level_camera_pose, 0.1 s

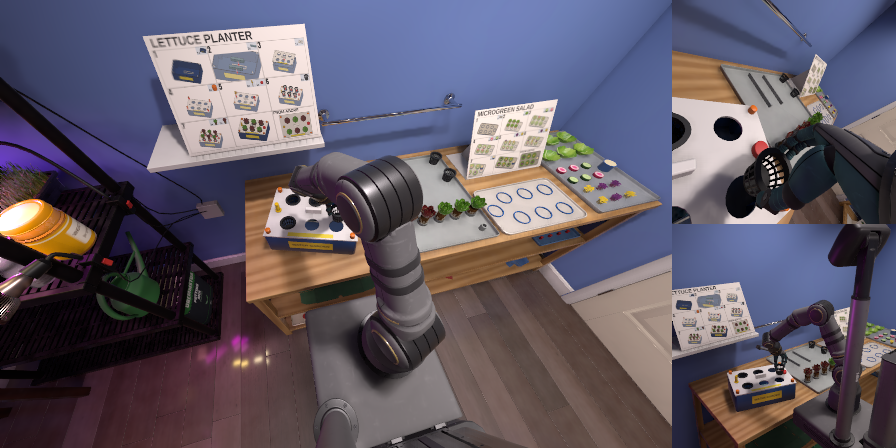R 10 580 470, 1 100 1, 88 -1 47, 51, tips 13 6 105, 20 70 106, 5 70 106. Base. Head -13 55. Camera 1516, 0 82 58, 100 0 0
R502645368501600501588499547051t500500500i500500500m500500500 B500500500 E500500

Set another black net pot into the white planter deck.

R488644367501600501588499547036t500511500i500494500m500494499
